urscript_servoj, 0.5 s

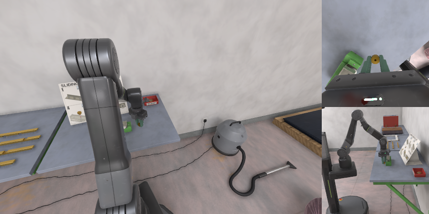R joints 22 34 93 0 53 -139, 457 -235 933, 0 0 -100, -89 -45 0, 23. Torso joints 447. Base. Camera -95 -48 1503, 67 -43 -60, -54 -84 0
servoj([0.3912, 0.5895, 1.6252, -0.0041, 0.9272, -2.4228])
rq_move(201)
set_torso([0.447])
set_base([0.000, 0.000, 0.0000])

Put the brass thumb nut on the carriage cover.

servoj([0.2476, 0.5367, 1.5840, -0.0060, 1.0209, -2.6359])
rq_move(254)
set_base([0.000, 0.000, 0.0001])
